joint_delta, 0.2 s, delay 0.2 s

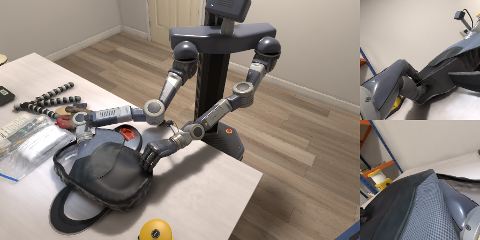R joints 41 76 77 44 3 -92 -25, 545 -615 798, 60 66 -45, 78 -62 13, 54, tips 15 12 124, 23 82 126, 7 80 125, -10 40 66, -21 39 59. L joints -44 84 -101 11 55 9 45, 560 -454 832, 37 -69 -62, -29 55 -79, 0, tips 16 -30 123, 21 -45 124, 5 -44 124, -12 -47 119, -27 -49 109. Torso joints 321. Camera 1083 -408 1547, -71 13 -69, 16 99 1

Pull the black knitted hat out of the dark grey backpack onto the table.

R496504503503503498507487t500506500i500492500m499492500r500500501l500500500 L496499500498501503502500t503469487i497516492m500507496r500500500l500500500
